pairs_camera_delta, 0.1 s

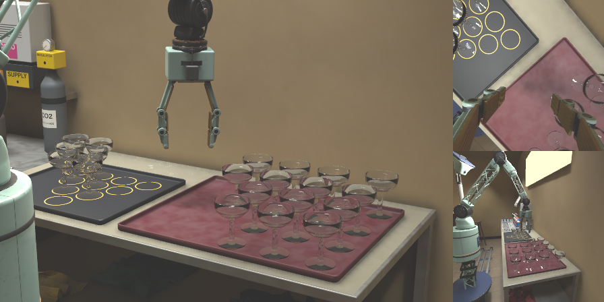R -101 -30 1946, -3 96 27, 98 -2 17, 106. Base. Camera 1459, 1 -96 -27

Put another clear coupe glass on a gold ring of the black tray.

position x=+59 y=+10 z=-11 rotation rx=-0.2 ry=+2.2 rz=-0.6 | base forward=+0 left=+0 turn_left=+0.0
